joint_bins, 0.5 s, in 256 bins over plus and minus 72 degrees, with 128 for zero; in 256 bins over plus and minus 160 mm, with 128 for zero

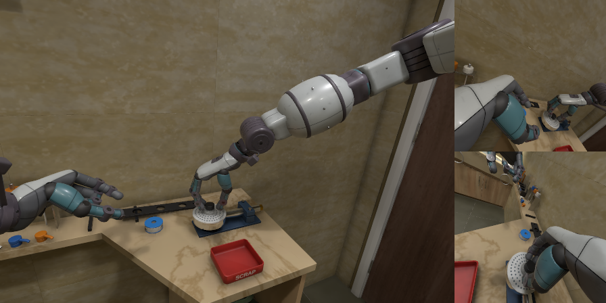R joints 97 53 -120 107 62 -24 24, 619 -174 87, -1 0 -100, 69 73 -1, 33, tips 21 31 153, 33 84 155, 9 84 155. L joints 16 35 -14 112 79 -51 26, 577 93 192, -14 -86 -49, -98 18 -4, 29, tips 21 -24 153, 22 -92 154, 8 -54 93. Torso joints 559. Base. Camera 98 157 476, 76 -56 -33, -57 -82 6

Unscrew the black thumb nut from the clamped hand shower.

106 129 154 138 82 86 201 71 128 128 128 128 128 128 128 128 128 128 128 128 127 128 128 127 62 128 128 128 128 128 128 128 128 128 129 128 128 128
